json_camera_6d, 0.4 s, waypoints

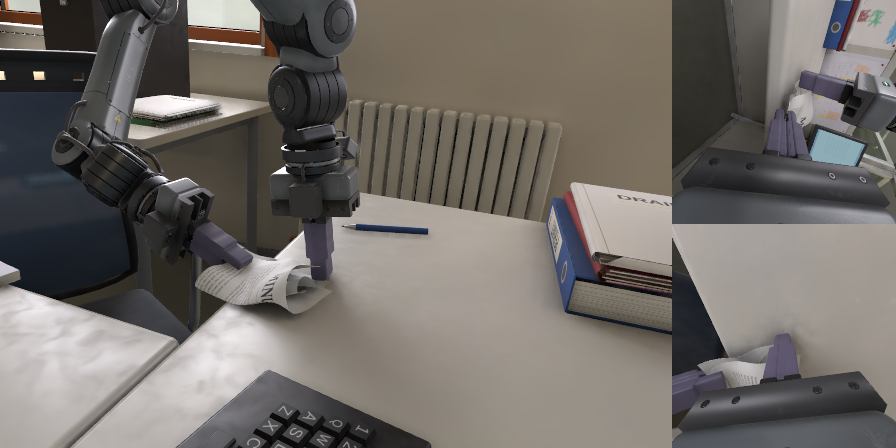R -18 53 624, 7 95 31, 96 2 -28, 0. L -122 47 624, 81 53 -24, 38 -79 -48, 3. Base. Camera 291, 7 -93 -36
{"right": {"position": [-0.018, 0.053, 0.624], "rotation": [0.272, -0.321, 0.907, 0.960, 0.024, -0.279], "gripper": 0.000}, "left": {"position": [-0.122, 0.047, 0.624], "rotation": [0.443, -0.299, 0.845, 0.380, -0.791, -0.479], "gripper": 0.003}, "base": [0.000, 0.000, 0.000]}

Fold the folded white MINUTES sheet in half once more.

{"right": {"position": [-0.017, 0.056, 0.625], "rotation": [0.272, -0.326, 0.906, 0.959, 0.016, -0.282], "gripper": 0.000}, "left": {"position": [-0.125, 0.050, 0.624], "rotation": [0.437, -0.300, 0.848, 0.389, -0.787, -0.479], "gripper": 0.005}, "base": [0.000, 0.000, -0.001]}
